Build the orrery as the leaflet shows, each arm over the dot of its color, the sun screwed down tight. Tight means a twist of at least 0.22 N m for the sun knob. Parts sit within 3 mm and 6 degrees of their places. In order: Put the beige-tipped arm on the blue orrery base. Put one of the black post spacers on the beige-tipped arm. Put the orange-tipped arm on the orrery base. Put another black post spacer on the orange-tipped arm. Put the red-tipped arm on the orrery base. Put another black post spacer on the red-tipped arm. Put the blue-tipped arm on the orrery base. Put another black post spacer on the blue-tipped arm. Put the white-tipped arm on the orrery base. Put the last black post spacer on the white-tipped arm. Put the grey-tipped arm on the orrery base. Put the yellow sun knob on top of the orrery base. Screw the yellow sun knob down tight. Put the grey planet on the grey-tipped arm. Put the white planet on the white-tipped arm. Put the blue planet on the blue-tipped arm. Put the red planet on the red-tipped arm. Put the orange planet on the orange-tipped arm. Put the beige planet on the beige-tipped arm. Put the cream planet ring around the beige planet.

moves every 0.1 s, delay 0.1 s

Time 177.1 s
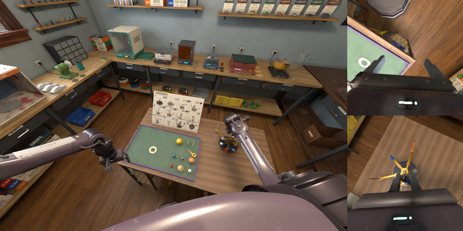C549 R604671358547587515529500404024e589619260 L417683312500600500403500474110e384570261

hold
R499505499
R497511500500499500500
R496511500
R498508500
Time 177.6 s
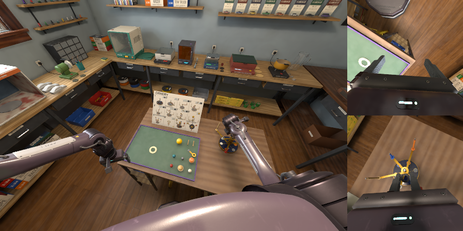C549 R603675358547587515530500405024e589618260 L417683312500600500403500474110e384570261

R498504499
R499501499
hold
hold
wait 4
R509501502
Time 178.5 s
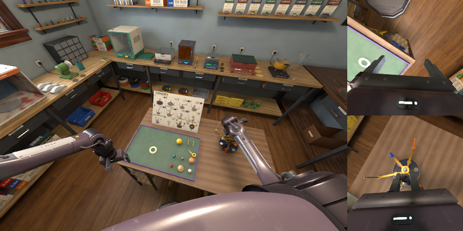C549 R603676358547587515530500405024e589618260 L417683312500600500403500474110e384570261

R518504504
R518508504500499500500
R512512503
R506511501
R501509499
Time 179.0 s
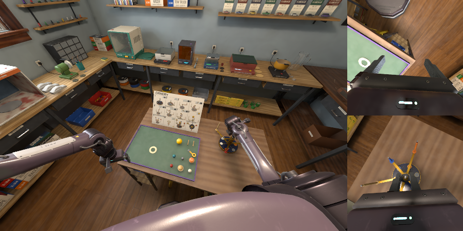C549 R610681361547587515531500405024e589617263 L417683312500600500403500474110e384570261

R499508498
R500507498
R500506499
R500506499
R499506499
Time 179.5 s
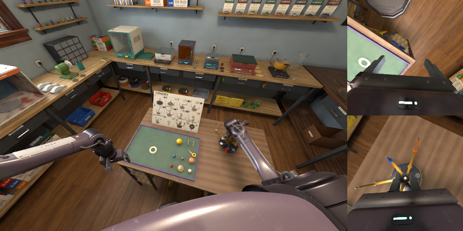C549 R610685361547587515531500405024e589617264 L417683312500600500403500474110e384570261

R499506499
hold
hold
hold
hold
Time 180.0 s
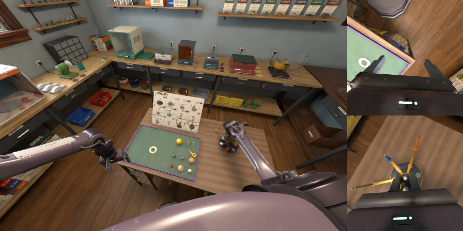C549 R610687361547587515531500405024e589617264 L417683312500600500403500474110e384570261

hold
R499500499
hold
hold
R499500499500500500515
R499500499500500500513
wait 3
R500498499
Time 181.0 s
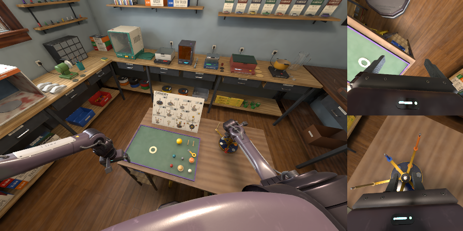C549 R610688361547587515531500405037e589617264 L417683312500600500403500474110e384570261

R500496499
R500487498
R498477498500501500485
R485475495499506502500
R469481492499511505500
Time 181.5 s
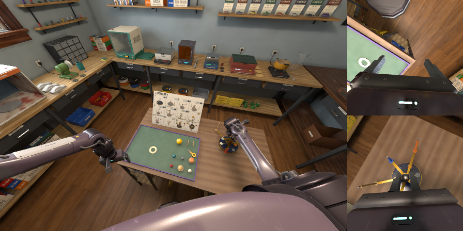C549 R605679360546588512525500403022e588618263 L417683312500600500403500474110e383570261

R459490490499514506500
R456498489499516507500
R457502489499517508500
R459503490499517508500
R461503490500517508500
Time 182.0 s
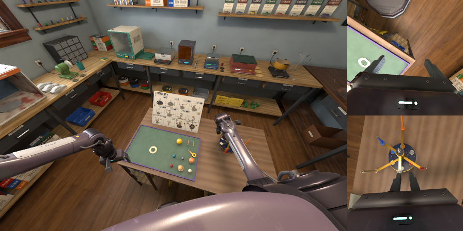C549 R585679355536593499497500400022e576623265 L417683312500600500403500474110e384570261

R462504489501517508500
R462503490501517507500
R462503490501517507500
R462504490502517508500
R462506490503517508500
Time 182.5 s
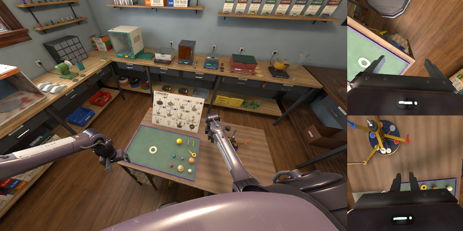C549 R561681349518598492462500408022e565626264 L417683312500600500403500474110e384570261

R462507490503517507500
R462509490503516507500
R462513490504516506500
R462518490505517506500
R467526491505516506500
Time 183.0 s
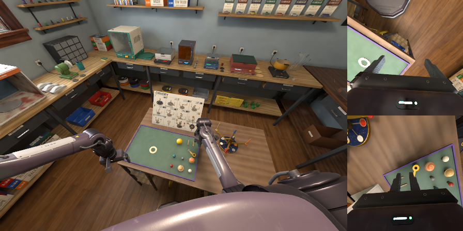C549 R540689345504600496434500424022e555628258 L417683312500600500403500474110e384570261

R474530493505514505500
R484526495503509503500
R493520497
R499511499e491499504
R501504500501500501500e494499503
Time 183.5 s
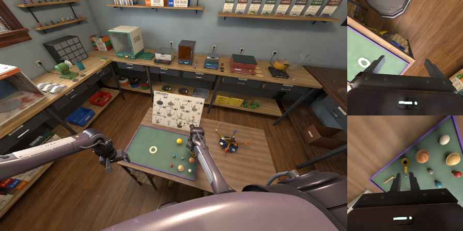C549 R534700343500600499427500432022e547628256 L417683312500600500403500474110e384570261

Re498499502
R501499499500500500500
hold
hold
hold
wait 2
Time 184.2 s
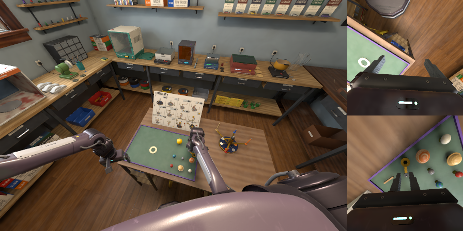C549 R534701343500600500427500432022e547628256 L417683312500600500403500474110e384570261

R502499499
hold
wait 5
R499510498500501500500
R497520498
R498523498500501500500
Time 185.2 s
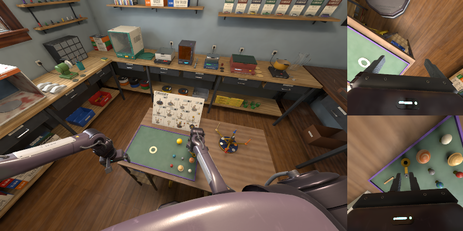C549 R534704343500600500426500433022e546628257 L417683312500600500403500474110e384570261

R499522498
R500517499
R501510499
R501504499
R501501499
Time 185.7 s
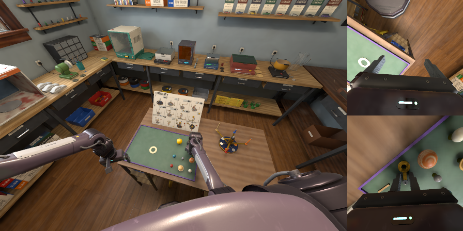C549 R533713343500600500426500433022e544628258 L417683312500600500403500474110e384570261

R501500499500501500478
hold
R501500499500500500500
hold
hold
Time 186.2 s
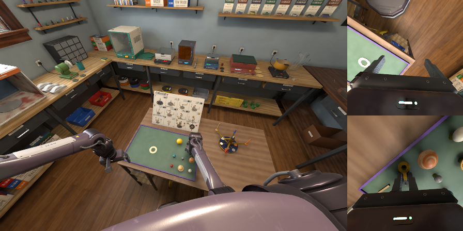C549 R533713343500600500425500434009e544628259 L417683312500600500403500474110e384570261

hold
hold
hold
R501489499
R503479499500503500500
R512476501500515500500
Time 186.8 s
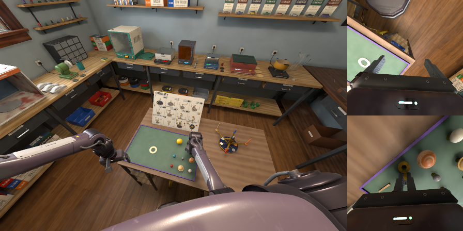C549 R534709343500600500424500435009e545628257 L417683312500600500403500474110e384570261

R521478502500527500500
R526481502500532500500
R528485502500533500500
R527486502500534500500
R526486502500534500500
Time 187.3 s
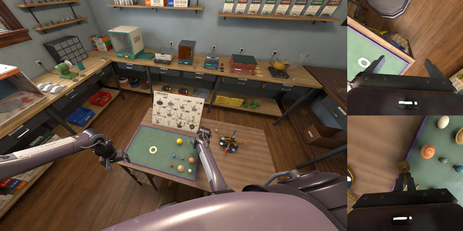C549 R548698344500600500400500495009e546628257 L417683312500600500403500474110e384570261

R526487502500534500500
R525488502500535500500
R524488502499534500500
R524489501499534500500
R525489501500534499500e505498516
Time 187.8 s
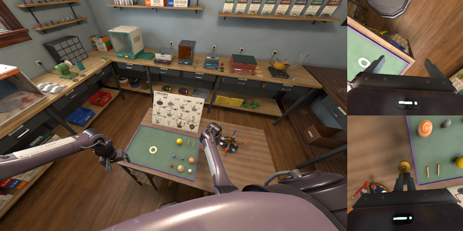C549 R560692345500600500415500552009e548627261 L417683312500600500403500474110e384570261

R524489501500534499500
R523489502500534500500
R524489502500534500500
R523489501499534500500
R524489501499534500500e515497509
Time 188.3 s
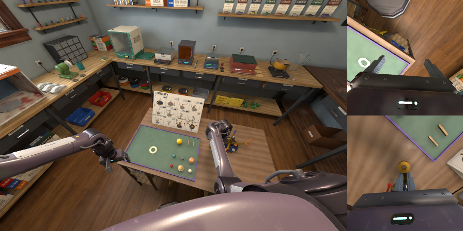C549 R573686347500600500465500594009e553626269 L417683312500600500403500474110e384570261

R524489501500534500500e515498506
R524488501501534500500e514498507
R524488501500534500500e514498507
R525489502500534500500e514496508
R526489501500534500500e511496508
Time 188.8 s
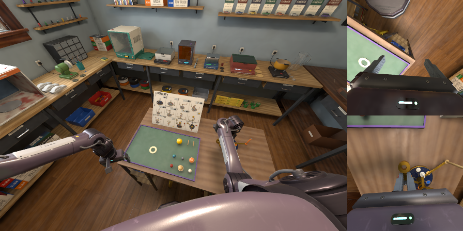C549 R587681348500600500530500595009e561625271 L417683312500600500403500474110e384570261

R526489502500534500500e511495509
R527490501500534500500e511494510
R529490501500534500500e511493513
R530492502500532500500e509493514
R528496502500528499500
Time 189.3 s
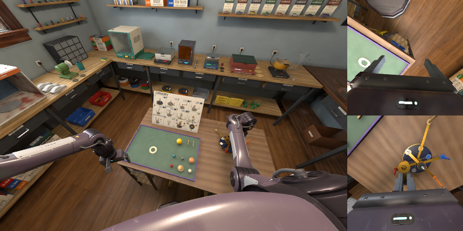C549 R602676349499600500582501558009e568622276 L417683312500600500403500474110e384570261

R522502501500518499500
R514506500501508500500
R505505499
R501501498500500499500
R500499499
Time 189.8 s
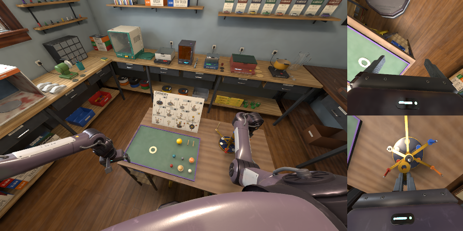C549 R609678350500600500590500543009e567620280 L417683312500600500403500474110e384570261

R500499499500500500500
hold
hold
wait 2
R499498498
hold
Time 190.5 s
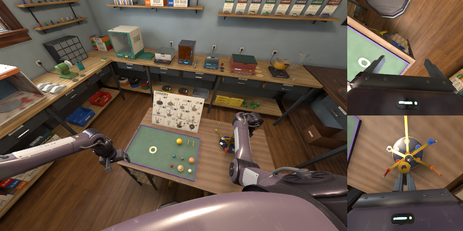C549 R609678350500600500590500543009e567620280 L417683312500600500403500474110e384570261

hold
hold
R499499499
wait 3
R503501504
R507503509
R506505508500501500500
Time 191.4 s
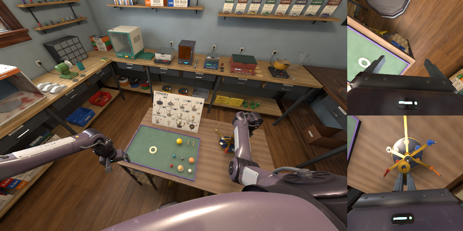C549 R610679352500600500590500543009e566618284 L417683312500600500403500474110e384570261

R504506505
hold
R500500499
hold
hold
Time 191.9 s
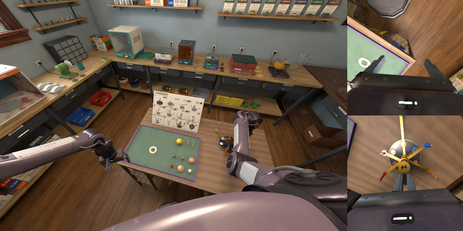C549 R611681354500600500591500542009e565617286 L417683312500600500403500474110e384570261

hold
R500504499
R500509499
R499509499
R499506498
